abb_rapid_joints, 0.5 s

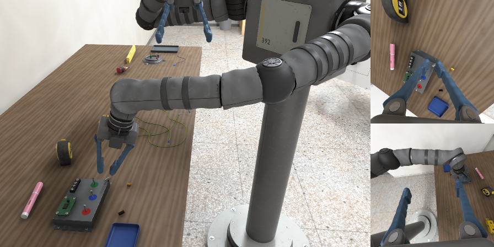R joints 68 50 -35 141 -126 97 4, 421 -89 387, 47 62 -63, 78 -62 -2, 124. L joints 79 -1 -91 47 -119 73 -91, 700 -84 64, 24 -25 -94, -82 46 -34, 16. Camera 926 574 621, -52 -67 -53, -79 61 0
T_ROB_R: MoveAbsJ [68.4,50.5,-35.1,141.4,-126.4,97.3,3.8], vmax, fine, tool0;
T_ROB_R: g_MoveTo 124.0;
T_ROB_L: MoveAbsJ [79.5,-1.0,-91.3,47.2,-118.7,72.7,-91.4], vmax, fine, tool0;
T_ROB_L: g_MoveTo 16.5;

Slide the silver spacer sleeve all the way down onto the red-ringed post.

T_ROB_L: MoveAbsJ [84.0,-11.9,-107.1,39.3,-121.7,79.2,-126.6], vmax, fine, tool0;
T_ROB_L: g_MoveTo 16.4;
